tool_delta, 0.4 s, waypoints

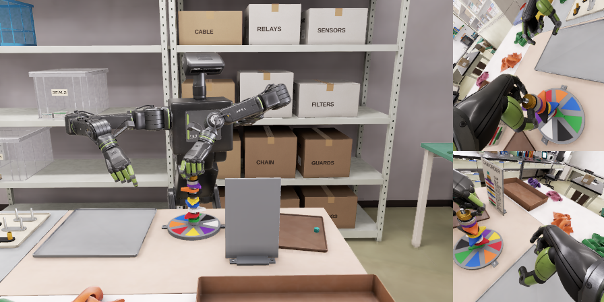R -325 441 1205, 35 93 15, 42 0 -91, 40, tips 15 9 115, 15 85 116, 6 44 74, -10 40 66, -21 39 60. L -123 448 1257, 0 100 -1, 60 1 80, 20, tips 17 -22 107, 17 -71 108, 6 -43 73, -9 -41 63, -21 -38 57. Base. Camera 642, 0 26 96, 100 0 0

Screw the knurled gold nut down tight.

R500500500500500500499t500500500i500499501m500500500r500500500l500500500 L500500500499500419496t500495500i500505500m500500501r500501503l500500502 B500500500
